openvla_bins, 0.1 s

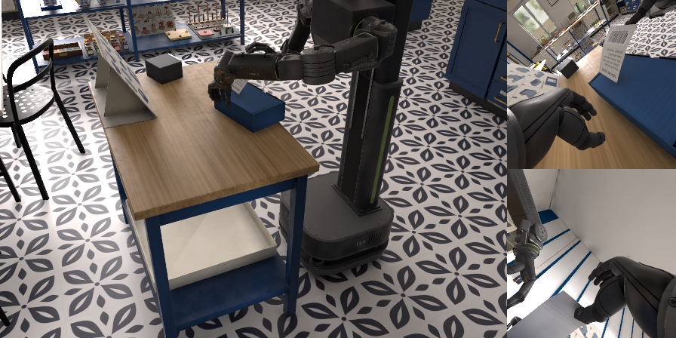R -8 -398 1706, -92 36 -17, -16 -73 -66, 50, tips 13 8 105, 18 71 105, 3 70 105, -10 71 102, -23 73 92. L -98 -234 1625, 9 78 62, 46 52 -72, 30, tips 13 -18 104, 17 -60 106, 3 -61 105, -11 -61 102, -23 -63 91. Base. Camera 1651, 0 -81 -59

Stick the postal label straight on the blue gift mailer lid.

128 133 126 127 126 126 156 128 128 128 128 128 128 128 128 128 128 128 128 128 128 128 143 123 126 128 118 121 95 128 128 128 128 128 128 128 128 128 128 128 128 128 128 128 128 128 128
